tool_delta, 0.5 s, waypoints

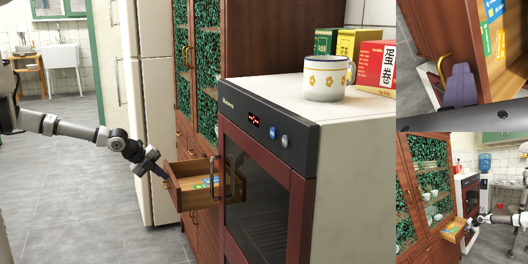R -139 565 1192, 66 72 20, 70 -69 19, 0. Camera 641, -1 32 95, 100 3 0

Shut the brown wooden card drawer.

R499585582487500500501
